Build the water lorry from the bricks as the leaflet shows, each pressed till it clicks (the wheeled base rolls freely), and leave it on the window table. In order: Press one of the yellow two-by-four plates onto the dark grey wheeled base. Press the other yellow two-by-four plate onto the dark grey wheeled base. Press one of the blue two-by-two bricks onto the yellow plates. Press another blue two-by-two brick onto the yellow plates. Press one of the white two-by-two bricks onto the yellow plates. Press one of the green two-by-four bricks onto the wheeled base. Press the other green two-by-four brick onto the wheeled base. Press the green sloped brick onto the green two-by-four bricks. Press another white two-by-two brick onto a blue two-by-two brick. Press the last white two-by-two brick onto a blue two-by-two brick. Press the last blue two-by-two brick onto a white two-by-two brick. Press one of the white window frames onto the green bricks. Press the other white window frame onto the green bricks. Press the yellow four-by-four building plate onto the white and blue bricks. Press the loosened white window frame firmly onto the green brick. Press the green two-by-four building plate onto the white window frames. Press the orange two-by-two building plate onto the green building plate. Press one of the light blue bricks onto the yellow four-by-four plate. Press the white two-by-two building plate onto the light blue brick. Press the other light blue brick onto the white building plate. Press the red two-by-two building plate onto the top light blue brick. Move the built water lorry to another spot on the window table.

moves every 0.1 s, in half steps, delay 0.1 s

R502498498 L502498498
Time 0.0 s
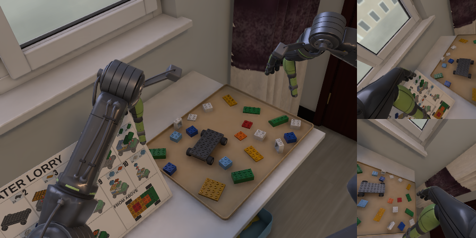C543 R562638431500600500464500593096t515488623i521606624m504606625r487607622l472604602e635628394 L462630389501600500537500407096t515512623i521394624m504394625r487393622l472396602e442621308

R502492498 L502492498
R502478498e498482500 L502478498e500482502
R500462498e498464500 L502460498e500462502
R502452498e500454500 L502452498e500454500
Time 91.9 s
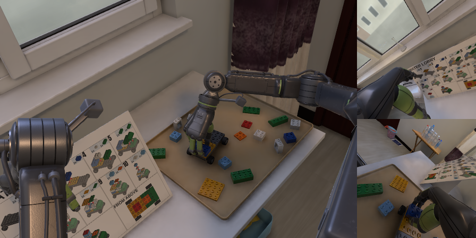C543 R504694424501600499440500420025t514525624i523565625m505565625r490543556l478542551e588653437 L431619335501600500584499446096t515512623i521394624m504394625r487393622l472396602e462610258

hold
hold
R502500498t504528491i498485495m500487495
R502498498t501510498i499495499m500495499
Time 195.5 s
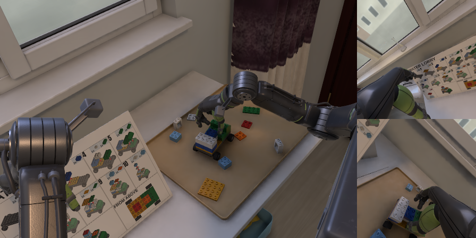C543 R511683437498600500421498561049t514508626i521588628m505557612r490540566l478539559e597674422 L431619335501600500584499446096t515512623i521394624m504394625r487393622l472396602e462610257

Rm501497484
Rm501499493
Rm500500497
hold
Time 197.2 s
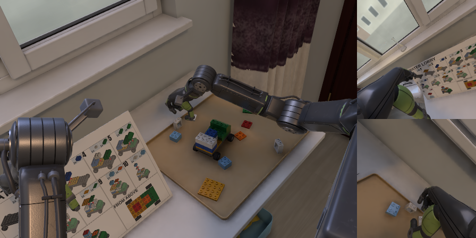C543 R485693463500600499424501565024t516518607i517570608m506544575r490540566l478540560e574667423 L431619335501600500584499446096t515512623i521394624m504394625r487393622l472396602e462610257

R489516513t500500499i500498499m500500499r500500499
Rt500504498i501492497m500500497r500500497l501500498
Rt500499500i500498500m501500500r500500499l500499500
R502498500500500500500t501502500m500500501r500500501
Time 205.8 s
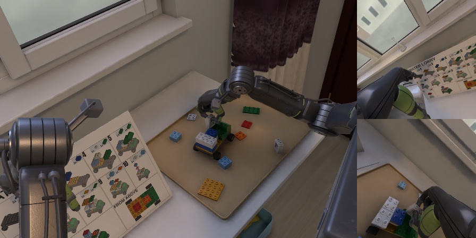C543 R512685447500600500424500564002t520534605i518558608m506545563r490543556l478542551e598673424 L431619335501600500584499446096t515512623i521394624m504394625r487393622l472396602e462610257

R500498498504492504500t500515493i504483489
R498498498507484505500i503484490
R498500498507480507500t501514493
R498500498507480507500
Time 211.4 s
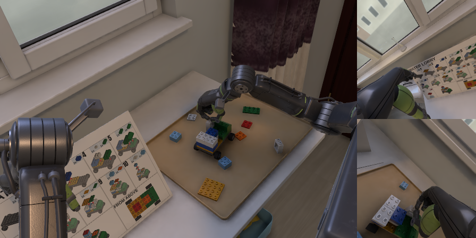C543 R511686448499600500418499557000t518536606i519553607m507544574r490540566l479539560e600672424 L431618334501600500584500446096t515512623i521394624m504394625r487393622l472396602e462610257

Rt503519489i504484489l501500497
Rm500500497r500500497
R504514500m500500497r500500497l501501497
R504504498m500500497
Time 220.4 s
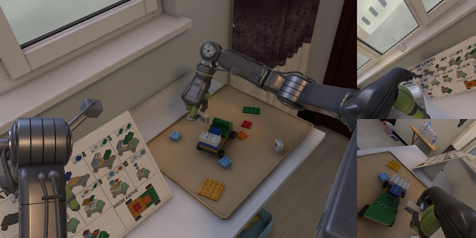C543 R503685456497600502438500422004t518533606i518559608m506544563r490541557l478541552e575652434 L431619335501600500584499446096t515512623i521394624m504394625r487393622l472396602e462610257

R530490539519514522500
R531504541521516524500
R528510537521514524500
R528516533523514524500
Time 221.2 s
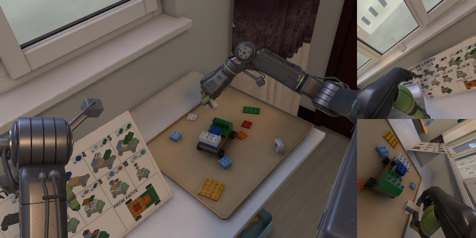C543 R513685472470588536423499437004t518533606i518559608m506545563r490542556l478542551e604661433 L431619335501600500584499446096t515512623i521394624m504394625r487393622l472396602e462610257

R524524532526514519500
R524526534526514519500
R526526535526514517500
R526528535524514515500
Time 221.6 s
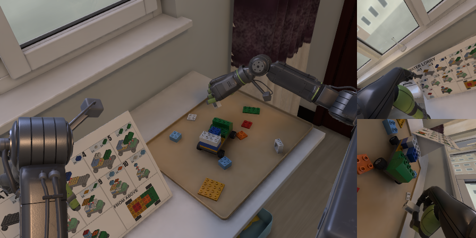C543 R518690481462574556416499445004t518533606i518559608m506545563r490542556l478542551e615667427 L431619335501600500584499446096t515512623i521394624m504394625r487393622l472396602e462610257

R522528532519512512500
R517526522513508507500
R509518511
hold
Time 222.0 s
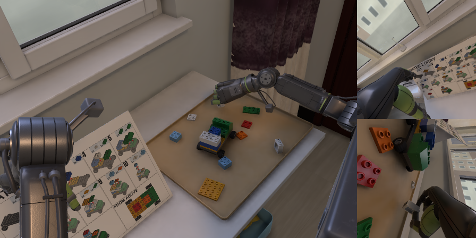C543 R523696488462561569412498452004t518533606i518559608m506545563r490542556l478542551e619671421 L431619335501600500584499446096t515512623i521394624m504394625r487393622l472396602e462610257

R500498500502500500500
hold
hold
hold
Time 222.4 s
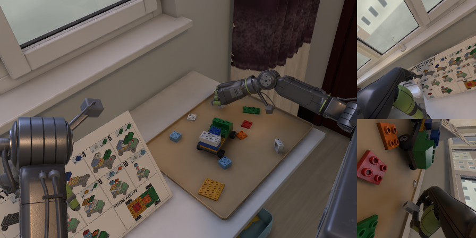C543 R523697489462561570412499453004t518533606i518559608m506545563r490542556l478542551e619672421 L431619335501600500584499446096t515512623i521394624m504394625r487393622l472396602e462610257

hold
R500496496
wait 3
R502502498
R500508498
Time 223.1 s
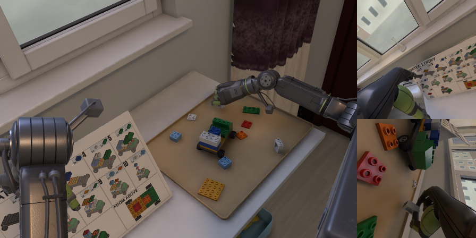C543 R523697489462561570412499453004t518533606i518559608m506545563r490542556l478542551e619672421 L431619335501600500584499446096t515512623i521394624m504394625r487393622l472396602e462610257

R500508496
R503506494
R505504489
R507504487
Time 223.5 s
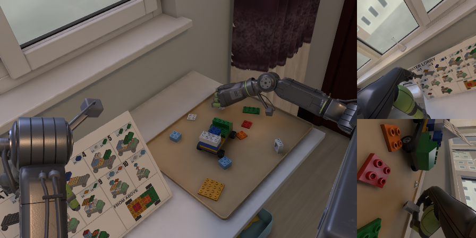C543 R523699488462560570412499453004t518533606i518559608m506545563r490542556l478542551e619672420 L431619335501600500584499446096t515512623i521394624m504394625r487393622l472396602e462610257

R508504485
R508506485
R509508487t499506497i502490494r500501499
R507506487
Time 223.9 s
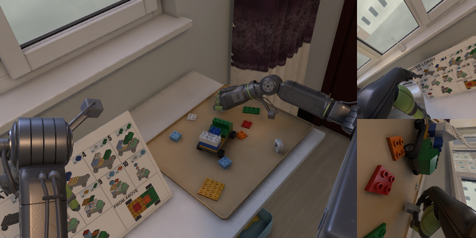C543 R524700485462561570412499453004t518533606i518559608m506545563r490542556l478542551e621673419 L431619335501600500584499446096t515512623i521394624m504394625r487393622l472396602e462610257

R507506489
R505504493
hold
hold
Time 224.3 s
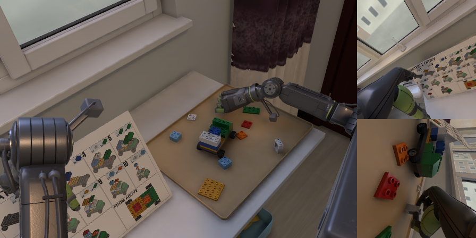C543 R525701483462561570412499453004t516533606i518558607m506545563r490543556l478542551e623674417 L431619335501600500584499446096t515512623i521394624m504394625r487393622l472396602e462610258

Rt501503499i501495498
Rt501500500i500499500
Rt500497500i500502500
Rt500495500i500504499
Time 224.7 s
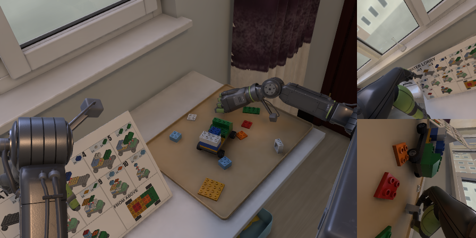C543 R525701483462561570412499453005t517533607i518559608m506545563r490543556l478542551e623674417 L431619335501600500584499446096t515512623i521394624m504394625r487393622l472396602e462610258

Rt499491500i499510499m500499503r500499502l500499501
Rt500491501i499511500m500499507r500498506l501498505
Rt500496500i499507501m500498508r500499504l500499503
Rm500499507r500497504l501498505
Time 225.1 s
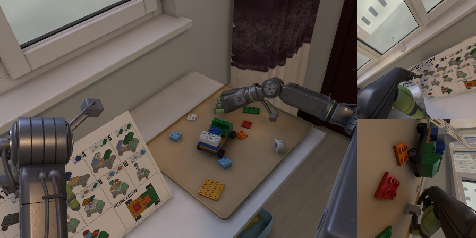C543 R525701483462561570412499453019t516523607i517569607m506544568r490541559l478540554e623674417 L431619335501600500584499446096t515512623i521394624m504394625r487393622l472396602e462610258

Rm500500505r500499505l500499504
hold
hold
Rr500500502l501500502
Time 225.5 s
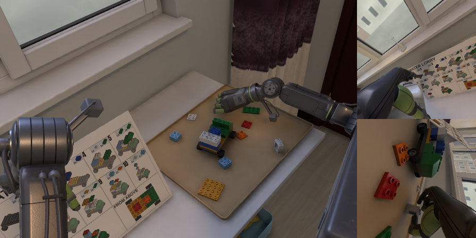C543 R525701483462561570412499453018t516524607i517570608m506544574r490540564l478539558e623674417 L431619335501600500584499446096t515512623i521394624m504394625r487393622l472396602e462610257

R500494498
R500488498r500500501
R502480498496500498500
R502476498492500497500
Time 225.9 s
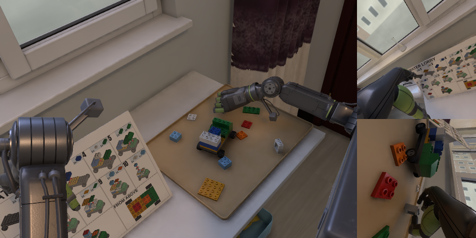C543 R525700483462561569412499453018t516524607i517570608m506544574r490540566l479539560e623673417 L431619335501600500584499446096t515512623i521394624m504394625r487393622l472396602e462610257

R502476500485498492500
R500480502476496487500
R500484502468496483500
R498484502466498480500
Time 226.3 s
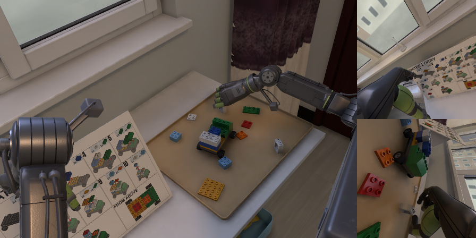C543 R525696483466573559413499451018t516524607i517570608m506544574r490540566l479539560e621669423 L431618335501600500584499446096t515512623i521394624m504394625r487393622l472396602e462610257

R498484502465498478500
R500484502463496478500
R500484502464496480500
R498486504466496480500
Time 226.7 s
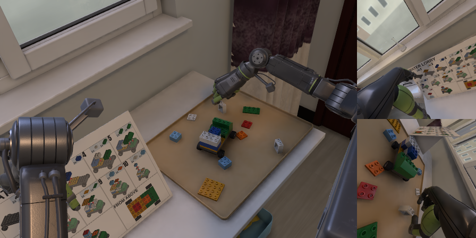C543 R526694483479591535414499450018t516524607i517570608m506544574r490540566l479539560e611662431 L431619335501600500584499446096t515512623i521394624m504394625r487393622l472396602e462610258

R498486502465496478500
R498486502465496478500
R498486502470496479500
R498486500476498485500
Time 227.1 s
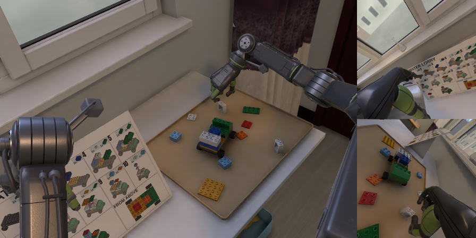C543 R526692483493599509415499447018t516524607i517570608m506544574r490540566l479539560e596654437 L431619335501600500584499446096t515512623i521394624m504394625r487393622l472396602e462610257

R500488498485500490500
hold
hold
hold
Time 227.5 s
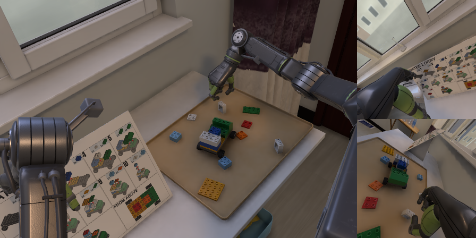C543 R526691483500600499415500447018t516524607i517570608m506544574r490540566l479539560e587648439 L431619335501600500584499446096t515512623i521394624m504394625r487393622l472396602e462610257

hold
Rt501500501i500501502m500500501
Rt501495508i500508510m499501512
Rt501482516i501522517m498513534
Rt501472516i503530514m499543548
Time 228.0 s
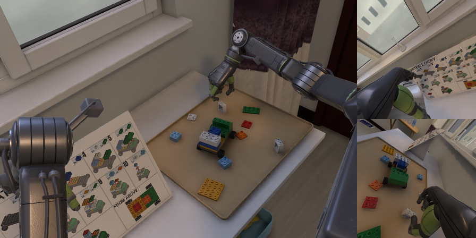C543 R526691483500600500415500447023t517521611i517575615m506543581r490540566l479539560e587648439 L431619335501600500584499446096t515512623i521394624m504394625r487393622l472396602e462610257

Rt499470509i506526506m501558539
Rt499481502i506513500m502545518
Rt498492499i504505499m502525502
Rt498496499m501511499
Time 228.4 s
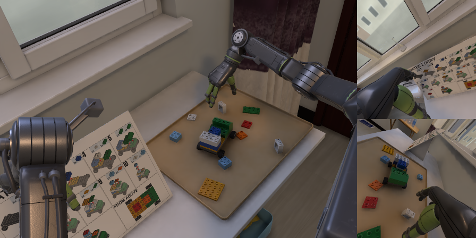C543 R526691483500600500415500447096t517490624i523604625m506598626r490540566l479539560e587648439 L431619335501600500584499446096t515512623i521394624m504394625r487393622l472396602e462610257

hold
hold
hold
R502498498t500512502i500488501m500488500
hold
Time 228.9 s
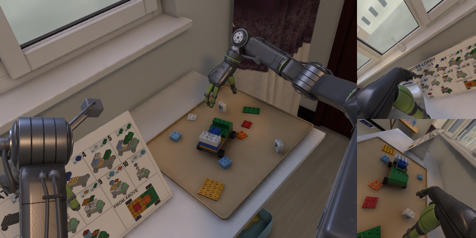C543 R526691483500600500415500447096t515488623i523604625m507606625r490540566l479539560e587648439 L431619335501600500584499446096t515512623i521394624m504394625r487393622l472396602e462610257

R502500498t500515501i500489500m500489500
Rt500510500i500491499m500489500
R500500498t500509500i500490500m500488500
R500500498t500511500i500489500m500488500
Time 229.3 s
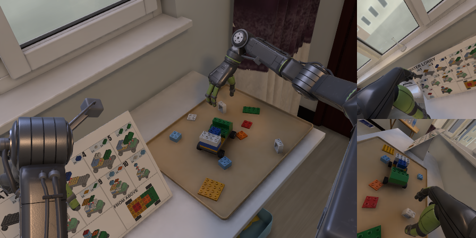C543 R526692483500600500415500447070t515504625i523589625m507590626r490540566l479539560e587648439 L431619335501600500584499446096t515512623i521394624m504394625r487393622l472396602e462610257

R502500498t500511500i500488500m500488500
R502500498t500509500i500488500m500488500
R502500500t500509500i500489500m500488500
R500500498500502500500t500509500i500495500m500494500
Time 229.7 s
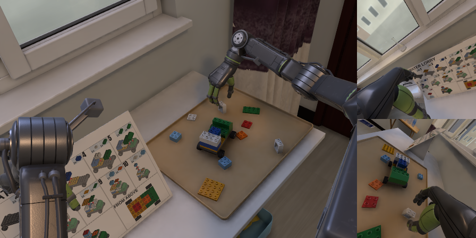C543 R526692483500600500415500447043t515516625i523574626m507575626r490540566l479539560e587648439 L431619335501600500584499446096t515512623i521394624m504394625r487393622l472396602e462610257

R500500498t500500499
R502500498t500509498i500494499m499494498r500500499l500500499
R502500498t500503500i500498500m500498500r499500500l499500500
Rt501512498i500495499m500495498r500500499l500500499
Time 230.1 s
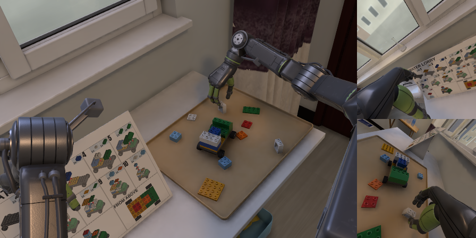C543 R526693483500600500415500448030t515523624i523568625m506568625r490540566l479539559e586648439 L431619335501600500584499446096t515512623i521394624m504394625r487393622l472396602e462610257

R500500498t502520494i499491497m500491497r500500497l500500497
Rt500499500i500502500m500502500r500500501l501500500
hold
R502498498i501507502r500500502l500500502
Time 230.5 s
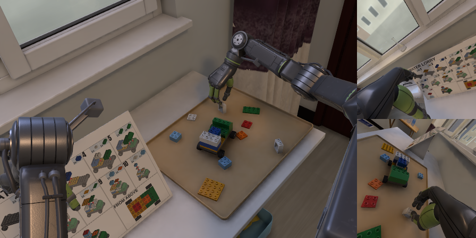C543 R526693484500600500415500448015t516534622i523564624m506564624r490540565l479539558e586648439 L431619335501600500584499446096t515512623i521394624m504394625r487393622l472396602e462610257

hold
hold
hold
R502500498502502500500
R502506498
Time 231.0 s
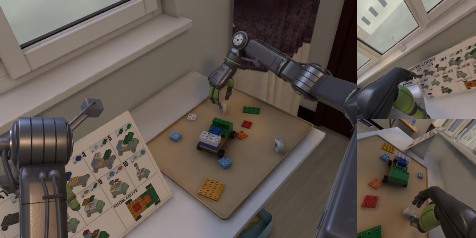C543 R526694484500600500415500448029t515525624i524569625m506569625r490540566l478539560e586648439 L431619335501600500584499446096t515512623i521394624m504394625r487393622l472396602e462610257

R502514498500500500500
R500518498
R500516498
hold
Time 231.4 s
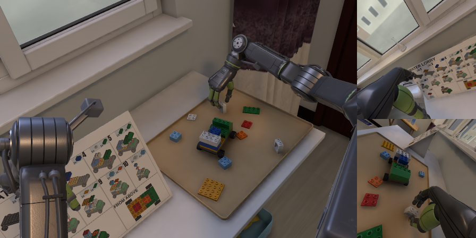C543 R526697484500600500414500448029t515525624i524569625m506569625r490540566l478539560e586649438 L431619335501600500584499446096t515512623i521394624m504394625r487393622l472396602e462610257

hold
hold
R502498498t500504500i500495500m500496500
hold
Ri500495500m500496500
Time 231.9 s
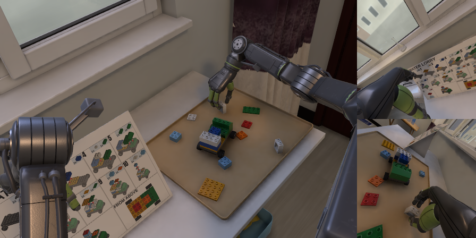C543 R526698484500600500414500448028t515526624i524568625m506569625r490540566l478539560e586650438 L431619335501600500584499446096t515512623i521394624m504394625r487393622l472396602e462610257

Rt500503500i500495500m500496500
Rt500503500i500495500m500496500
Ri500495500m500496500
Rt500503500i500494500m500496500
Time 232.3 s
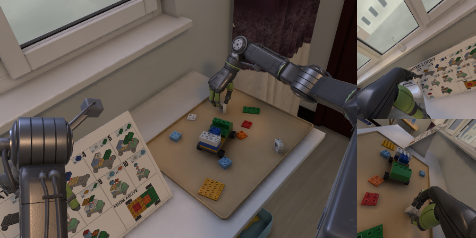C543 R526698484500600500414500448017t515530624i524561626m506563625r490540566l478539560e586650438 L431619335501600500584499446096t515512623i521394624m504394625r487393622l472396602e462610257

Rt500503500i500494499m500496500
Rt500499500i500499499m500495500
Rt500506498i499496498m500498499
Rt502519494i498492497m499494497r500501498l501500498
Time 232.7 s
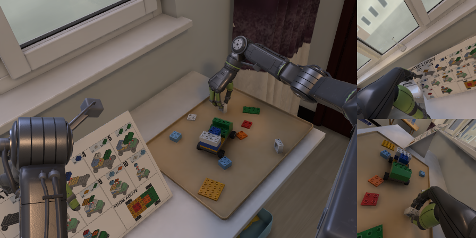C543 R526698484500600500414500448013t515530625i524557626m506559625r490540566l478539560e586650438 L431619335501600500584499446096t515512623i521394624m504394625r487393622l472396602e462610257

Rt503530488i497486495m499490494r500500497
Rt503530487i497485494m499488493r500500497l501500497
Ri496484493m499487493r500500497
Ri496483493r500500497l501500497
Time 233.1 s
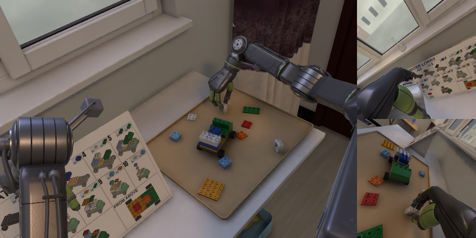C543 R526698484500600500414500448010t515533624i524557625m506559625r490540564l479539557e586650438 L431619335501600500584499446096t515512623i521394624m504394625r487393622l472396602e462610257

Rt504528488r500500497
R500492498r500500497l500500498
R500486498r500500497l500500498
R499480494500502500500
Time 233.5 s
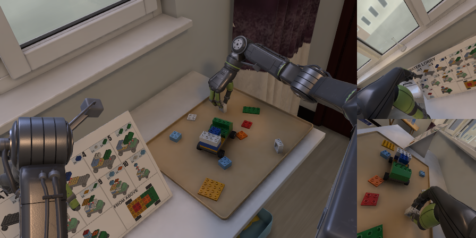C543 R526698484500600500414500448010t515534624i523558626m505559624r491540560l479539555e586649438 L431619335501600500584499446096t515512623i521394624m504394625r487393622l472396602e462610257

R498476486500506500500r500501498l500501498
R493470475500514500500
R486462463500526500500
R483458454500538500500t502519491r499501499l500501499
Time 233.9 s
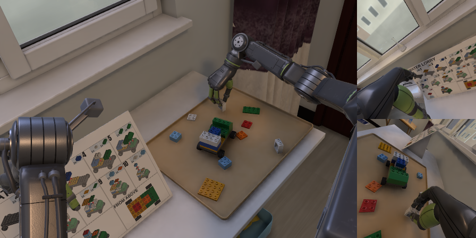C543 R525693481500600500412500453000t516543621i522552624m505554622r491540558l479540552e590652438 L431619335501600500584499446096t515512623i521394624m504394625r487393622l472396602e462610257

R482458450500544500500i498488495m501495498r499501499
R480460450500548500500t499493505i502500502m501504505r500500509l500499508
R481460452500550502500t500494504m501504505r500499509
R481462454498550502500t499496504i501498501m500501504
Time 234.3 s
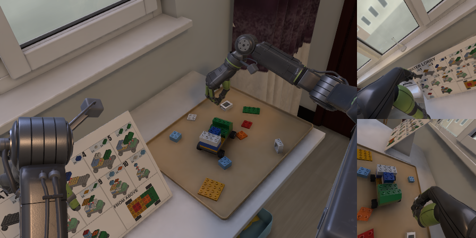C543 R521684471501600501401501483000t516545621i522553625m506551622r490541558l479540553e601657435 L431618335501600500584499446096t515512623i521394624m504394625r487393622l472396602e462610257

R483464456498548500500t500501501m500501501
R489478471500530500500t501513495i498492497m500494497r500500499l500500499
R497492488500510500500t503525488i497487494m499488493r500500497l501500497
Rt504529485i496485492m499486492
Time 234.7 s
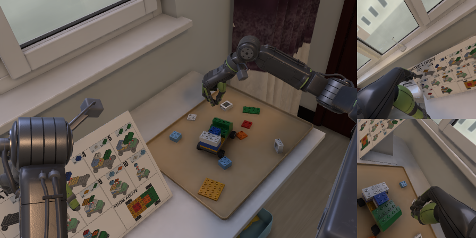C543 R517678463500600501401500515000t515542624i523551626m506552625r490540566l478539560e605659434 L431619335501600500584499446096t515512623i521394624m504394625r487393622l472396602e462610257

Rt503519492i497490496m499491496r500500497l501501497
R502498498500500500500t502515494i497493497m500497498l500500498
Rt501503499i500504502m500495495l500500499
Rt500483503i500525504m499489480
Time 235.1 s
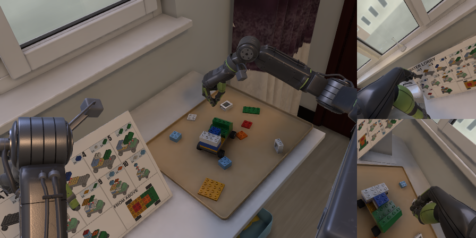C543 R517678462500600500401500516000t515546623i524550625m505550624r490540562l479540556e605659434 L431619335501600500584499446096t515512623i521394624m504394625r487393622l472396602e462610257

Rt498460504i496545502m500490464r500500502l501500502
Rt497454502i494547497m500496459r500501503l500500502
Rt500459498i494532496m501504471r500501504l500499503
Rt501473495i495519495m501504486r500500502l500500502
